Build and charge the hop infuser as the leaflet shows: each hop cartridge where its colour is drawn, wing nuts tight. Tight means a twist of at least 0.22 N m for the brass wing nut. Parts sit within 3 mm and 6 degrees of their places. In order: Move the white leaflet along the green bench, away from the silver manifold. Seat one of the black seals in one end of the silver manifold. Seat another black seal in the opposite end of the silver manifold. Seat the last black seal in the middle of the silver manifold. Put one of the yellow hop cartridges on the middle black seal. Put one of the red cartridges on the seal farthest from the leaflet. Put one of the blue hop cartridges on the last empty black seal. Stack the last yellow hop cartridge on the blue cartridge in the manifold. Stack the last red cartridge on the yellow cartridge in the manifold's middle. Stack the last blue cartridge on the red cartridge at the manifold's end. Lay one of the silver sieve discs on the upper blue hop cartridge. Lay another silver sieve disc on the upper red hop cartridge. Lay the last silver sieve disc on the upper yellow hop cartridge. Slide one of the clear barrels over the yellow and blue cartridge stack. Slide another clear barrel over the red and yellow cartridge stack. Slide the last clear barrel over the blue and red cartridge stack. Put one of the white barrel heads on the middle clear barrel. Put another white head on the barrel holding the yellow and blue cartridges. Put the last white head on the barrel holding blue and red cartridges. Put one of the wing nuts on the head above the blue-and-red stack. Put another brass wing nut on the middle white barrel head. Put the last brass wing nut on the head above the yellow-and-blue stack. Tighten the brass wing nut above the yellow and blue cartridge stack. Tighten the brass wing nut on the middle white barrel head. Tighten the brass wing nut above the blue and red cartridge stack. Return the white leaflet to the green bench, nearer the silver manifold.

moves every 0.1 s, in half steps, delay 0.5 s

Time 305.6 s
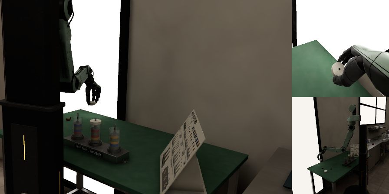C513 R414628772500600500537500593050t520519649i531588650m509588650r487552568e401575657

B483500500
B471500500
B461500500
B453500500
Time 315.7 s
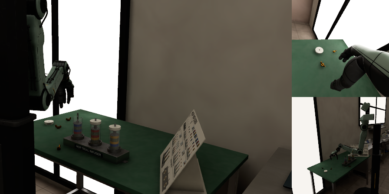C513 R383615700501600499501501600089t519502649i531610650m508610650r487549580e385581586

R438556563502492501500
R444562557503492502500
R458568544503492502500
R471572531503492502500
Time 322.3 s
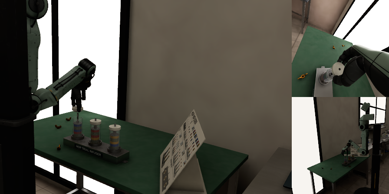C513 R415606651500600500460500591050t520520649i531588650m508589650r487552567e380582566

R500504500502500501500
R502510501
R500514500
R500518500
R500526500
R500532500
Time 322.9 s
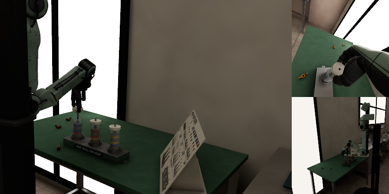C513 R415606651501600499460501591050t520520649i531588650m508589650r487552567e380582566

R500528500503500499500
R500522500
R500516500
R499512502
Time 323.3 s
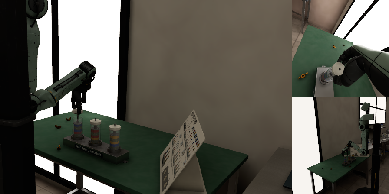C513 R415609651500600500460500591050t520520649i531588650m508589650r487552567e379582565

hold
hold
Rt500512499i500495499m500494499
R500502500t500504500i500498500m500498500
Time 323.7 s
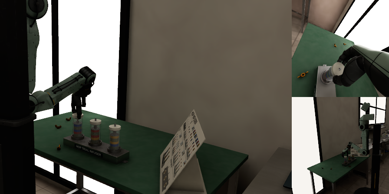C513 R415615651500600501460499591050t520520649i531588650m508589650r487552567e377582563

Rt500499500i500501500m500501500
R500500500
R500490500i500501500m500501500
R499476502500502500500t500499500i500501500m500501500
R495458508500508500500t500497500i500503500m500503500
R487448520500512500500t500494500i500508500m500508500r500498503
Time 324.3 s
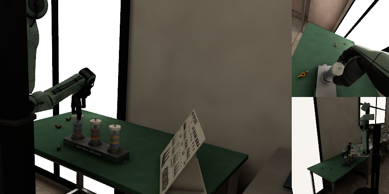C513 R415617651500600501460499591051t520519649i531588650m508589650r487552567e377582563

R470460543499518502500t500492500i500511500m500510500r500497507
R453482565499522502500t500495500r500497508
R447504575500524500500t500499500r500498508
R445520579500526500500
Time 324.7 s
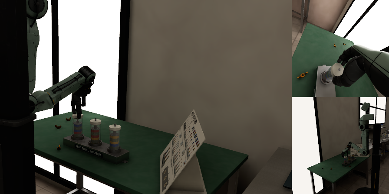C513 R415611651500600501462499593055t520516649i531590650m508591650r487552567e377582563

R443530578502526501500r500500504
R444538576503526499500
R445544574503526499500
R448546574503526502500
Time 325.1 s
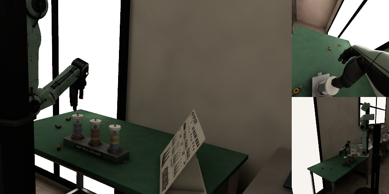C513 R408606662500600500475500597071t520510649i531600650m508600650r487549575e380582565

R449548572503526502500
R450552570503526499500
R451556569503526499500
R452558567502526501500
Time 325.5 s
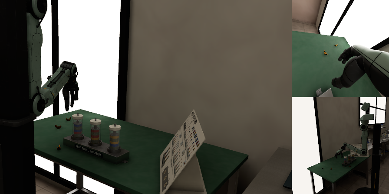C513 R396613679501600499495501600071t520511649i531601650m508601650r487548580e384582569

R453562565502526501500
R456566562503524499500
R463566550503522499500
R475562536502520501500
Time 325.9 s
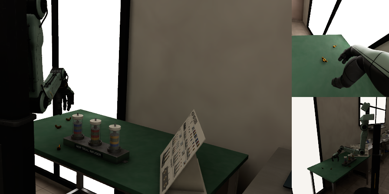C513 R384624695500600499515501599071t520511649i531601650m508601650r487548580e384582579

R486548517500512500500
R497534505
R501518498503502499500
hold
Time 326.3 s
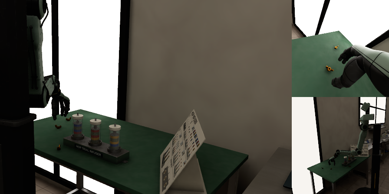C513 R374638709500600499534501594071t520511649i531601650m508601650r487548580e381580592

R501500498500500500500
hold
hold
R500504500t499502500i500499500m500498500
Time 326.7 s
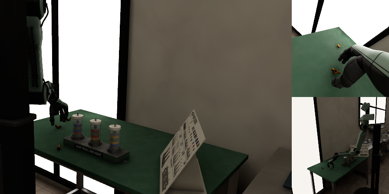C513 R372648713500600499541501591071t520511649i531601650m508601650r487548580e379578600

R500510500t499505500i500496500m500495500
R500516500500498500500m500495500
R500522500t500504500i500496500m500495500
R500524500t500504500i500495500m500495500
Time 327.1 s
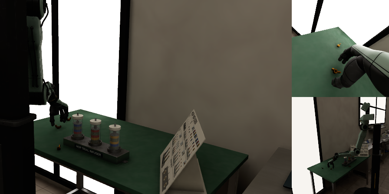C513 R372648712500600500542500591071t520511649i531601650m508601650r487548580e379578599

R500522500t500504500i500495500m500494500
R500514500t500504500i500494500m500494500
R500508500t500504500i500494500m500494500
Rt500504500i500494500m500494500
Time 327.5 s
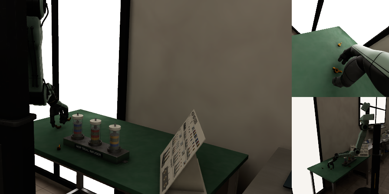C513 R372650712500600500541500591063t519515649i531597650m508596650r487548580e379578600

Rt500504500i500494500m500494500
Rt500504500i500493500m500494500
Rt500505500i500493500m500494500
Rt500505500i500493500m500494500
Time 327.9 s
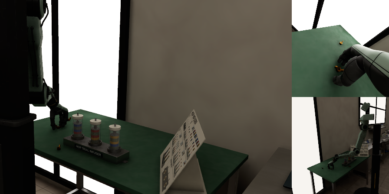C513 R372655712500600500541501591052t519519649i531591650m508589650r487548580e379578601

Rt500505500i500493500m500494500
Rt500505500i499493500m500494500
Rt500505500i499493500m500494500
Rt500506500i500493500m500494500
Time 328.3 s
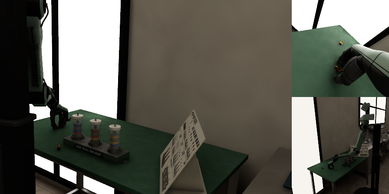C513 R372655713500600500541500591038t519525649i531583650m508581650r487548580e379578601

Rt500506500i500493500m500494500
Rt500506499i500492499m500494499
Rt500506500i500492499m500494500
R500502500t500505500i500493499m500497500
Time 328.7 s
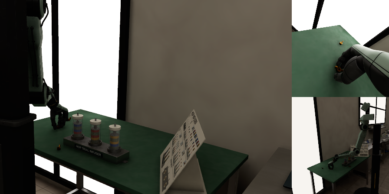C513 R372655713500600500541500591026t520530649i531576651m508574650r487548580e379578601

Rt500504499i499498499m500499499
Rt500508497i499498498m500497497r500500497
Rt501509497i499497498m499496497r500500496
hold
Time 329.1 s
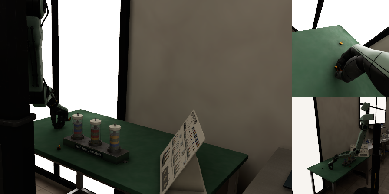C513 R372655713500600500541500591011t520536649i531566650m508567650r487548580e379578601

Rt501506499m500496499r500500497
Rm500496499r500500497
Rr500500497
Rr500501497
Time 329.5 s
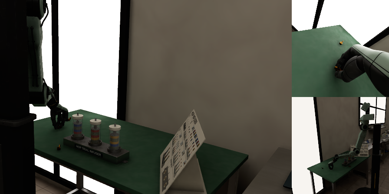C513 R372655712500600500541500591009t519538648i531566650m508567650r487548578e379578601

hold
Rt501507498r500501497
R500500500
R500492500
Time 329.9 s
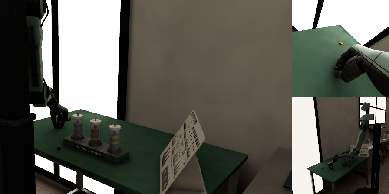C513 R372655713500600500541500591009t520538649i531565650m508566650r487549574e379578601

R500480500
R500464500
R500452500
R500452500r500501499
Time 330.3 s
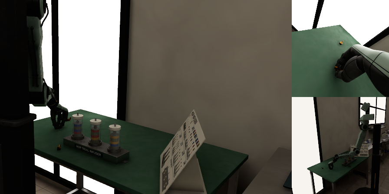C513 R372655713500600500541500591009t520538649i531565650m508566650r487550571e379578601

R500460500500500500500t501508498i499496499m500495498
R500476500t501509498r500501499
Rt501507499m500496498
hold
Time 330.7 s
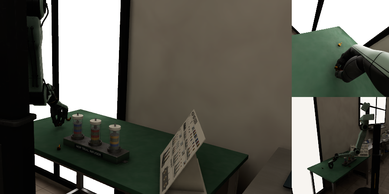C513 R372649713500600500541500591009t520538648i531565650m508566650r487550570e379578600

hold
R502488497500498500500t501507498i499497499
R505474492500494500500
R516458479500490500500
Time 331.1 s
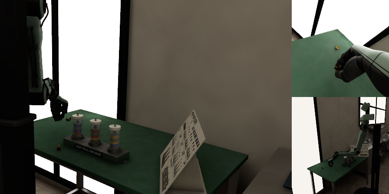C513 R372642713500600500541500591009t520538648i531565650m508566650r487551569e379578598

R528446463500484500500
R539442447500480500500
R545440436500478500500t501509498i499496499
R549444431499478497500m499495498
